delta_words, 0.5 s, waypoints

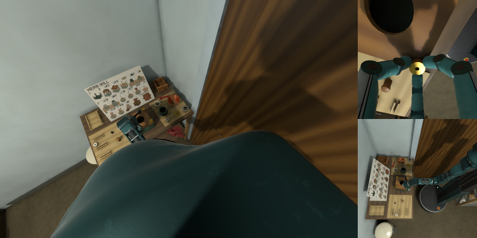R -309 793 318, 0 100 0, 44 1 -90, 22, tips 0 -19 152, 16 9 151, -17 10 152. Base. Camera 1702, 0 89 45, 100 0 0

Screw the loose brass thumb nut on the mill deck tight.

R right 0 cw 38 close 19t500522489i475486484m526485483 B500500500
